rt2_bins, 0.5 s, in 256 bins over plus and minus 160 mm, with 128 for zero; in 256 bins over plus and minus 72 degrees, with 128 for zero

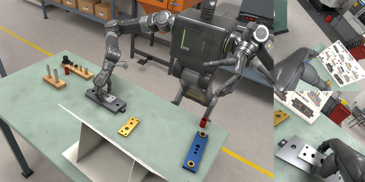R 455 -289 46, -1 7 -100, 100 0 -1, 44, tips 15 17 124, 24 76 125, 6 76 126, -10 43 56, -22 42 51. L 405 215 370, 57 -68 -47, -55 -73 40, 96, tips 15 12 123, 21 -106 124, 4 -106 125, -13 -107 122, -28 -104 102. Base. Camera 1087 369 816, -63 -45 -63, -61 79 5

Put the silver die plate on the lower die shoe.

0 127 128 121 128 128 128 179 128 128 128 128 128 128 128 128 128 128 128 128 128 128 128 127 128 128 128 128 128 0 128 128 128 128 128 128 128 128 128 128 128 128 128 128 128 128 128 128
